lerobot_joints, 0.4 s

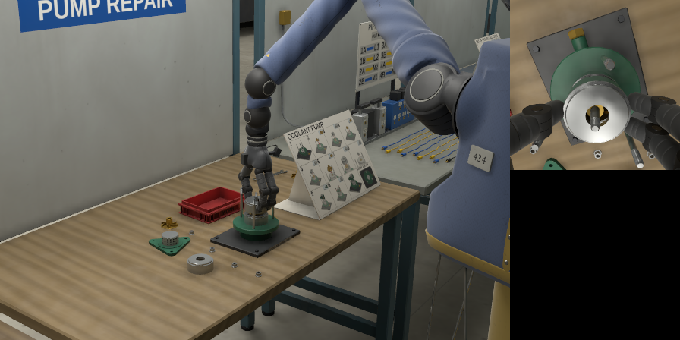R joints 36 128 -81 121 -43 8 3, 186 -806 122, 1 0 -100, 6 100 0, 64, tips 0 -43 172, 15 44 175, -15 43 175. Torso joints 743. Base. Camera 1313 795 883, -54 -78 -32, -82 57 1
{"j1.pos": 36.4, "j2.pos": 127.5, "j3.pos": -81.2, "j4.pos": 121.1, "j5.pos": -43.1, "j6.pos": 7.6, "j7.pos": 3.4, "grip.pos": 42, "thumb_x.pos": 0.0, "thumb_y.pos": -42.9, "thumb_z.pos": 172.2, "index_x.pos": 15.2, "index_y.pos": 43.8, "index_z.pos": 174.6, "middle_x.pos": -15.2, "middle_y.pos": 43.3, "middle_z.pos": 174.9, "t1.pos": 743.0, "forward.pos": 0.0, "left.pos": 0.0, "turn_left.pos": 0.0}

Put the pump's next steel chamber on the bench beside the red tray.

{"j1.pos": 35.5, "j2.pos": 132.3, "j3.pos": -76.1, "j4.pos": 122.5, "j5.pos": -46.1, "j6.pos": 12.4, "j7.pos": 3.7, "grip.pos": 32, "thumb_x.pos": 0.0, "thumb_y.pos": -24.8, "thumb_z.pos": 167.1, "index_x.pos": 15.2, "index_y.pos": 28.4, "index_z.pos": 171.8, "middle_x.pos": -15.2, "middle_y.pos": 29.0, "middle_z.pos": 172.6, "t1.pos": 743.0, "forward.pos": 0.0, "left.pos": -0.1, "turn_left.pos": 0.0}
